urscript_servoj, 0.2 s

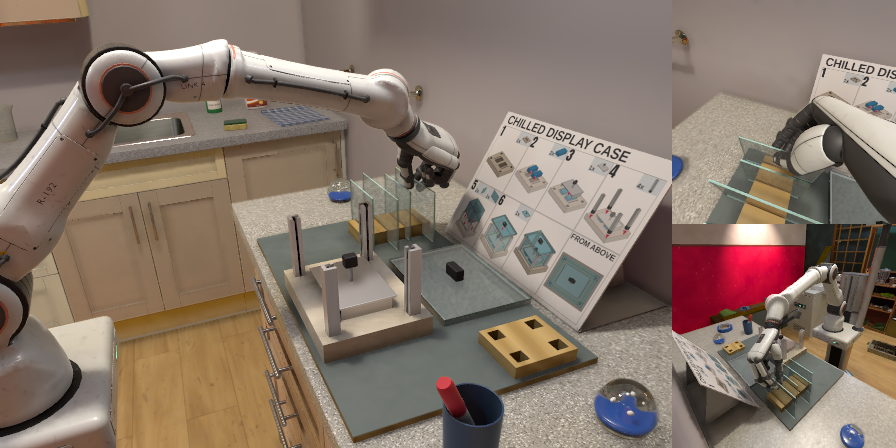R joints -5 37 69 20 42 -14, 844 193 1036, 1 47 -88, 100 -3 0, 0, tips 22 56 177, 34 76 178, 9 77 178, -14 57 94, -30 56 84. Torso joints 483. Base. Camera 333 -742 1430, 29 86 -42, 94 -35 -6
servoj([-0.0884, 0.6416, 1.2056, 0.3517, 0.7315, -0.2385])
rq_move(255)
set_thumb([0.022, 0.056, 0.177])
set_index([0.034, 0.076, 0.178])
set_middle([0.009, 0.077, 0.178])
set_ring([-0.014, 0.057, 0.094])
set_little([-0.030, 0.056, 0.084])
set_torso([0.483])
set_base([0.000, 0.000, 0.0000])

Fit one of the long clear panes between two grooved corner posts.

servoj([-0.0888, 0.6416, 1.2063, 0.3515, 0.7306, -0.2379])
set_thumb([0.024, 0.079, 0.168])
set_index([0.032, 0.067, 0.174])
set_middle([0.008, 0.067, 0.172])
set_ring([-0.014, 0.057, 0.090])
set_little([-0.029, 0.056, 0.080])
